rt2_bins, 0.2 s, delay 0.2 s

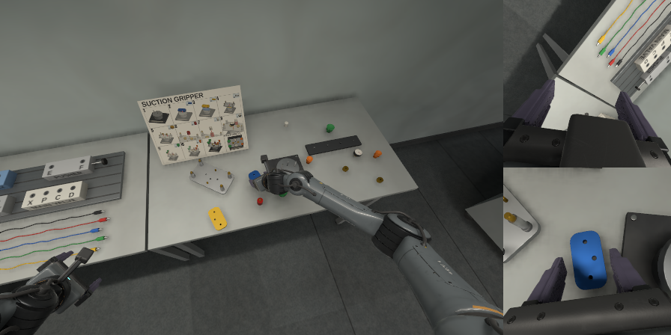R 600 -134 42, 53 17 -83, 31 -95 0, 65. L 348 423 243, 41 24 -88, 73 49 47, 94. Base. Camera 224 -14 849, 47 -11 -87, -22 -98 0

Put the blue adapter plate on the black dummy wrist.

0 130 129 125 128 128 128 79 128 128 128 128 128 128 0 128 128 128
